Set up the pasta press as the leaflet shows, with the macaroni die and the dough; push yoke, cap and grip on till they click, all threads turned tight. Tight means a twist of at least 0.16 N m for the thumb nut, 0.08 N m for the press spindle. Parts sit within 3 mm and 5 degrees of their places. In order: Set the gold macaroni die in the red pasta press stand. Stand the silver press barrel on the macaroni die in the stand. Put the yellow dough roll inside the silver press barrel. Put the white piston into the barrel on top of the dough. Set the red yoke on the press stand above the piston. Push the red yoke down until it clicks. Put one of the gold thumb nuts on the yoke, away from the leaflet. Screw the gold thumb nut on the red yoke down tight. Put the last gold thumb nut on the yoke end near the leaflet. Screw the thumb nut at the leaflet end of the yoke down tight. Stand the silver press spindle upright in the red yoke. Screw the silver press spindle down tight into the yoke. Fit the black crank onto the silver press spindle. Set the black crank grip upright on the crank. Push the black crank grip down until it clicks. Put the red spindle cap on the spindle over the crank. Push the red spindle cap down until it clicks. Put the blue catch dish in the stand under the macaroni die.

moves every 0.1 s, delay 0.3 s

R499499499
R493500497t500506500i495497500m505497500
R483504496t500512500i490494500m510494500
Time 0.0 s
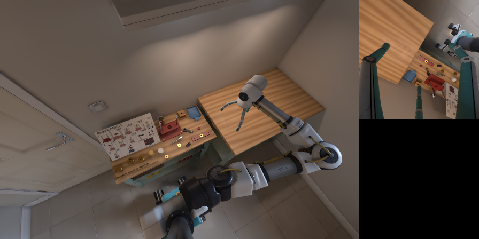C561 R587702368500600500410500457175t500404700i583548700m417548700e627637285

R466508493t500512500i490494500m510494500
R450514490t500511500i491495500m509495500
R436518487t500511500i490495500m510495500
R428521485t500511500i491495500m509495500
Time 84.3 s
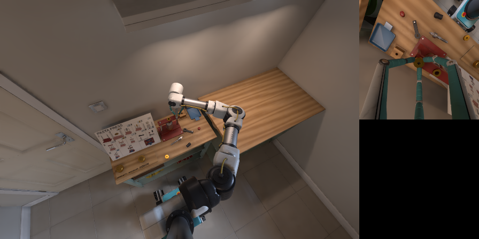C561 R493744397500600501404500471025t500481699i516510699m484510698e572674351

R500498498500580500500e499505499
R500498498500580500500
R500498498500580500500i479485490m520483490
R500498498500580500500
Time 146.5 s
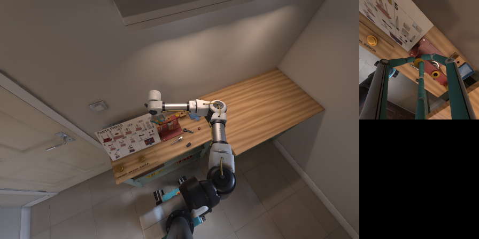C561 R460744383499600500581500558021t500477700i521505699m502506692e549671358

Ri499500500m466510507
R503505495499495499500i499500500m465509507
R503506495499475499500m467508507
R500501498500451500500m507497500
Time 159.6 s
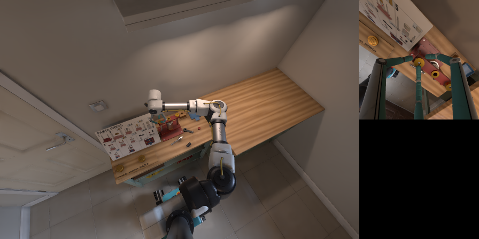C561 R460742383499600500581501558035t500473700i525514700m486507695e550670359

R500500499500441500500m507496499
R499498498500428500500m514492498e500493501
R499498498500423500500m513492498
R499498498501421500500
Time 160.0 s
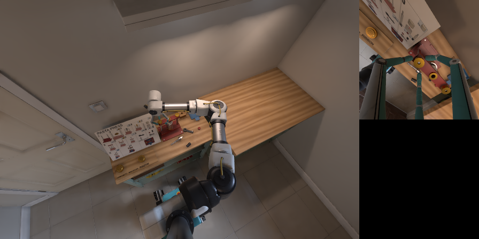C561 R461744382500600500559500580052t500473700i524513699m464522702e549670358

R500499498500421500500e501493501
R500499498500420500500
R500499499500420500500
R499499499500420500500e500493501
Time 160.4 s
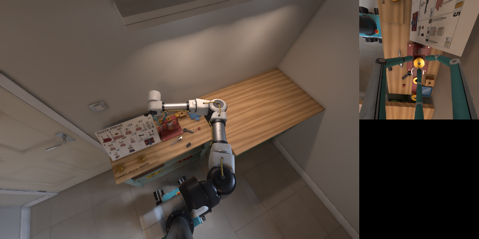C561 R460744382500600500477500597042t500473700i523513699m476514700e549668358

R499499499500420500500
R500499499500421500500
R500499498500421500500
R500498499500421500500e502495500
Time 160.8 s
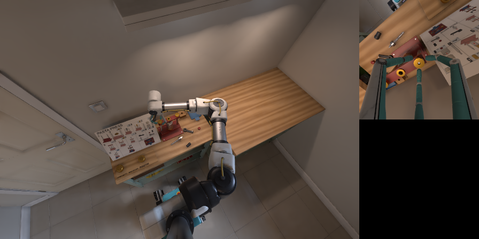C561 R460744382500600500410500544042t500473700i523513699m476514700e549666359

R499498498500432500500t500506500i496498500m505497500
R499498499500454500500t500511500i491495500m510494500
R499499498500475500500t500511500i490494500m510494500
Rt500502499i497498499m503498499
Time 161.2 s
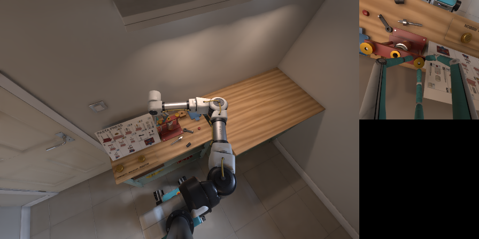C561 R460744382500600500408500461039t500475700i523513699m477513700e549665359

Rt500509496i491494496m511494495
Rt500517493i482489492m522488490
Rt500514495i486491494m517491493
Rt500513496
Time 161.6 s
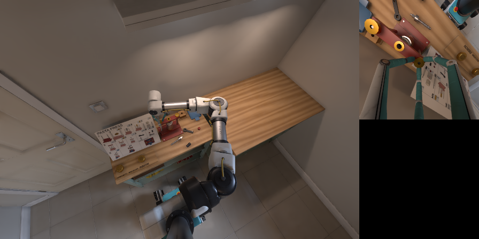C561 R460744382500600500419500442027t500480699i517510699m482510700e549664359

R499498498501503500500t500515495i483489493m520490492
R499498498501521500500t500512496i487492495m516492494
R499498498500542500500t500514495i485491494m517491493e501501500
R499498498500558500500i483491494m518489493
R499498498500566500500t500514496i482494494m517487493
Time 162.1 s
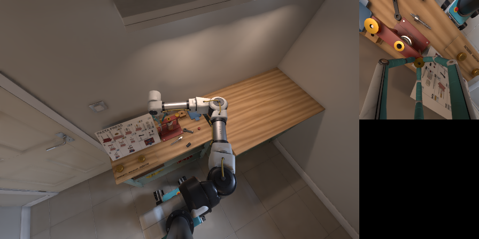C561 R460745382500600500418500443025t500481699i516509698m484509699e549665359

R499498498500568500500t500515496i478497493m516482492
R499498498500569500500t500517495i474500492m516477491e502504499
R499498499500570500500t500518494i473504492m512472490
R499498501501570500500i477510494m511468490
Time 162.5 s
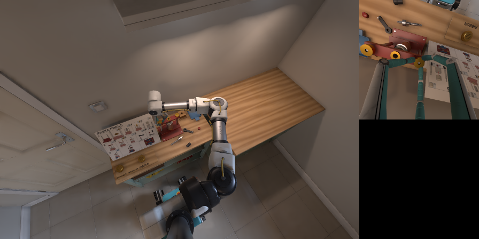C561 R460744382500600500400500501025t500482698i519501698m489516698e549666359

R501498503501571500500i479512495m508465490
R502498503501571499500t500519494i482512496e502504499
R506497504500571499500t500520494i482510496m509464490
R507497504500568499500i483513497
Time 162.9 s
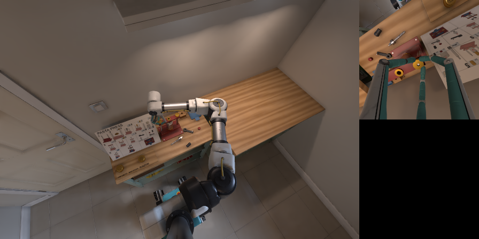C561 R459745381500600500429500570019t500483698i511500696m493518697e549668359

R508498504500551499500t500516495i484494494m508478494
R510498501501532499500
R510497500501516499500i484494493m502480495
Rt500514495i484499494m497482498
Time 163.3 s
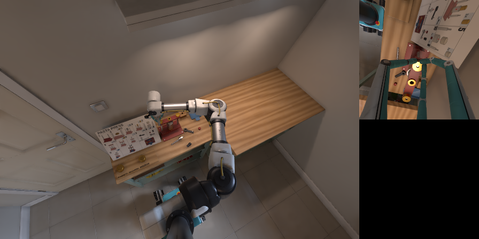C561 R460745382500600499496501600011t500488697i507504696m504515694e551669359

Rt500512496i487498495m496483498
Rt500511496i489499496m494484499
Rt500510497i490500497m492485500
Rt500510497i490501497m491486500
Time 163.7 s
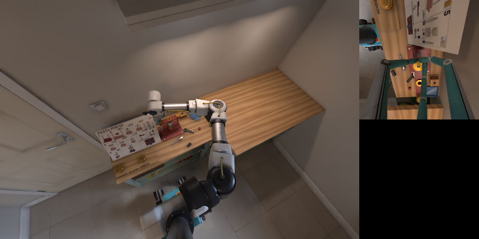C561 R460745382499600500516501599013t500487697i509499696m510514693e551670358

R506498499
R500498498
R498496497t500505498i495500498m497496500
R498492497t500499500i501500500m501500500
R499488498500496500500t500498500i502500500m501500500e495492502
